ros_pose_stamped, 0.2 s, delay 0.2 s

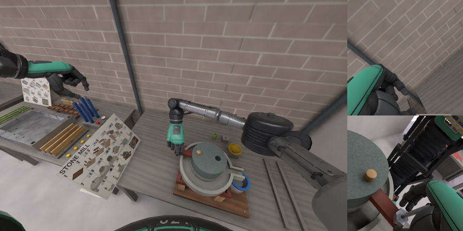R 402 -26 287, -1 1 -100, -100 1 1, 34, tips 15 23 124, 24 72 125, 6 71 125, -10 40 66, -21 39 59. L 448 330 579, 23 -11 -97, -88 41 -26, 13, tips 15 -27 124, 15 -68 125, 7 -43 74, -10 -40 66, -22 -39 59. Base. Head 0 42. Camera 84 0 793, 74 0 -67, 0 -100 0
right_pose: {position: {x: 0.4024, y: -0.0262, z: 0.2868}, orientation: {x: 0.705, y: -0.709, z: -0.005, w: 0.001}}
right_gripper: {position: 0.0335}
right_thumb: {thumb_x: 0.0153, thumb_y: 0.0229, thumb_z: 0.1245}
right_index: {index_x: 0.0236, index_y: 0.0717, index_z: 0.1250}
right_middle: {middle_x: 0.0064, middle_y: 0.0711, middle_z: 0.1249}
right_ring: {ring_x: -0.0098, ring_y: 0.0402, ring_z: 0.0658}
right_little: {little_x: -0.0210, little_y: 0.0392, little_z: 0.0593}
left_pose: {position: {x: 0.4479, y: 0.3299, z: 0.5792}, orientation: {x: -0.533, y: 0.836, z: -0.109, w: 0.070}}
left_gripper: {position: 0.0134}
left_thumb: {thumb_x: 0.0150, thumb_y: -0.0269, thumb_z: 0.1238}
left_index: {index_x: 0.0149, index_y: -0.0675, index_z: 0.1255}
left_middle: {middle_x: 0.0066, middle_y: -0.0431, middle_z: 0.0742}
left_ring: {ring_x: -0.0097, ring_y: -0.0401, ring_z: 0.0658}
left_little: {little_x: -0.0217, little_y: -0.0386, little_z: 0.0592}
base: {forward: 0.0000, left: 0.0000, turn_left: 0.000}
head: {pan: -0.001, tilt: 0.734}

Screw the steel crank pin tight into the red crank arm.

right_pose: {position: {x: 0.4022, y: -0.0259, z: 0.2842}, orientation: {x: 0.717, y: -0.697, z: -0.003, w: 0.002}}
right_gripper: {position: 0.0220}
right_thumb: {thumb_x: 0.0154, thumb_y: 0.0299, thumb_z: 0.1245}
right_index: {index_x: 0.0236, index_y: 0.0654, index_z: 0.1250}
right_middle: {middle_x: 0.0063, middle_y: 0.0673, middle_z: 0.1250}
right_ring: {ring_x: -0.0099, ring_y: 0.0397, ring_z: 0.0650}
right_little: {little_x: -0.0212, little_y: 0.0394, little_z: 0.0586}
left_pose: {position: {x: 0.4479, y: 0.3303, z: 0.5792}, orientation: {x: -0.533, y: 0.836, z: -0.109, w: 0.070}}
left_gripper: {position: 0.0135}
left_thumb: {thumb_x: 0.0150, thumb_y: -0.0267, thumb_z: 0.1239}
left_index: {index_x: 0.0148, index_y: -0.0672, index_z: 0.1257}
left_middle: {middle_x: 0.0066, middle_y: -0.0432, middle_z: 0.0745}
left_ring: {ring_x: -0.0097, ring_y: -0.0400, ring_z: 0.0658}
left_little: {little_x: -0.0213, little_y: -0.0388, little_z: 0.0586}
head: {pan: 0.002, tilt: 0.734}
